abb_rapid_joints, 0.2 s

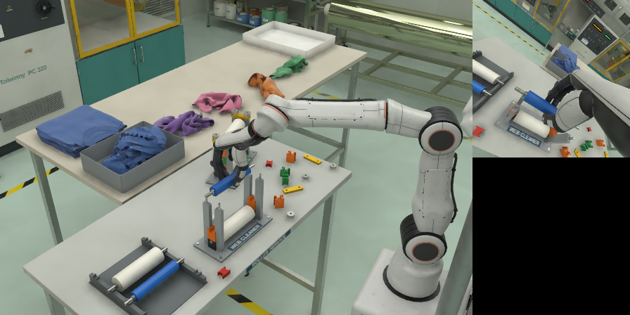R joints -21 -1 95 -37 62 20, 613 173 233, 1 3 -100, 99 -13 1, 26, tips 21 44 177, 33 91 178, 9 91 178, -14 61 79, -31 60 72. Torso joints 388. Base. Camera -46 1205 1103, 44 -71 -54, -85 -53 0
MoveAbsJ [-21.3,-1.2,95.2,-36.8,62.2,20.1], vmax, fine, tool0;
g_MoveTo 26.0;
Set_thumb [21.3,43.8,176.6];
Set_index [33.1,91.0,177.7];
Set_middle [8.6,91.1,177.9];
Set_ring [-14.2,61.1,79.3];
Set_little [-31.2,59.6,72.3];
Set_torso [387.5];
Set_base [0.0,0.0,0.0];

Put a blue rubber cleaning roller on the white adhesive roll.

MoveAbsJ [-19.8,-2.0,99.8,-36.1,57.5,21.6], vmax, fine, tool0;
g_MoveTo 11.4;
Set_thumb [24.2,71.1,167.7];
Set_index [31.5,78.3,174.1];
Set_middle [8.0,77.3,172.2];
Set_ring [-14.5,60.6,79.5];
Set_little [-30.6,59.6,72.6];
Set_base [0.2,0.2,0.0];
